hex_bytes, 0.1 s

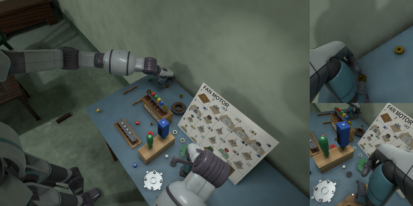R 102 798 298, -29 95 -10, 31 20 93, 8, tips 24 38 133, 26 78 136, 9 54 92. L 61 986 923, 0 100 0, -80 0 -60, 15, tips 24 -33 133, 26 -83 135, 9 -55 92. Base. Camera 999, -1 79 62, 100 2 0

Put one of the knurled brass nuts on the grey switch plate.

800800800800800800EF88008008008008008008008008008097F4816800800800DF27FF7F27F67FE8167FA800800800800800800
